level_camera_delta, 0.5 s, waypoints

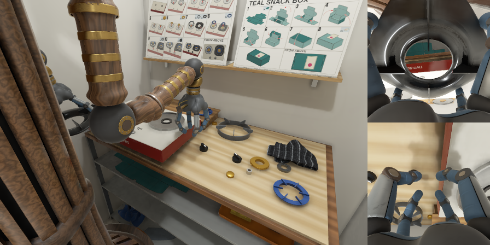R 36 439 760, -1 100 0, -22 0 98, 52, tips 0 -36 179, 35 0 179, 0 36 179, -36 0 179. L -514 380 737, 12 98 13, -99 12 -5, 195, tips 0 126 167, 127 0 167, 0 -127 168, -127 0 167. Base. Camera 1362, -1 47 88, 100 1 0

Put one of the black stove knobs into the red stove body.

R558551488500502499500t500500500i500500500m500500500r500500500 L500499500500500500500t497458511i434499513m501566513r561499513 B500500500
